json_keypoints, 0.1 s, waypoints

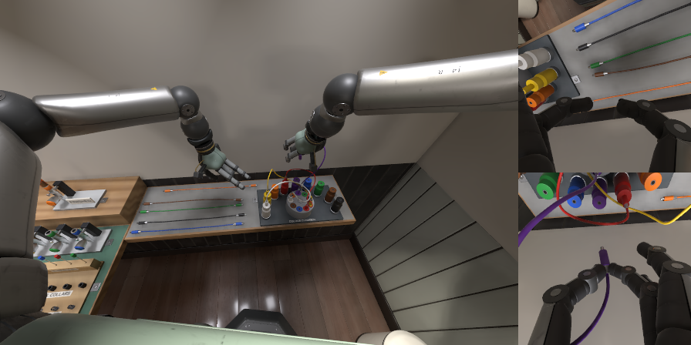R 640 -105 1102, 52 6 -85, -16 99 -3, 0, tips 0 -7 144, 23 48 152, 0 11 148, -23 50 150. L 561 184 1012, -1 -18 -98, 26 95 -18, 26, tips 0 23 129, 23 -100 131, 0 -21 131, -23 -103 129. Base. Camera 135 7 1514, 69 6 -72, 8 -100 0
{"right": {"points": [577.4, -112.2, 1204.1, 641.8, -115.0, 1102.3, 638.6, -95.2, 1101.8], "thumb": [0.0, -6.8, 143.7], "index": [23.0, 48.1, 152.2], "middle": [0.0, 10.7, 147.6], "ring": [-23.0, 50.4, 150.4]}, "left": {"points": [561.9, 205.3, 1130.4, 566.7, 205.4, 1008.3, 555.0, 162.0, 1016.4], "thumb": [0.0, 22.6, 128.8], "index": [23.0, -100.4, 131.2], "middle": [0.0, -20.7, 130.5], "ring": [-23.0, -102.6, 129.2]}, "base": [0.0, 0.0, 0.000]}

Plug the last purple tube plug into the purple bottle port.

{"right": {"points": [581.3, -117.4, 1165.0, 647.3, -122.5, 1064.3, 644.1, -102.8, 1063.2], "thumb": [0.0, 12.6, 133.5], "index": [23.0, 48.9, 151.9], "middle": [0.0, -24.1, 126.5], "ring": [-23.0, 51.0, 150.2]}, "left": {"points": [584.8, 175.2, 1106.1, 594.2, 181.2, 984.5, 565.9, 145.4, 989.2], "thumb": [0.0, 22.4, 128.8], "index": [23.0, -102.9, 128.7], "middle": [0.0, -20.5, 130.4], "ring": [-23.0, -102.7, 129.5]}, "base": [-0.4, 0.7, 0.000]}
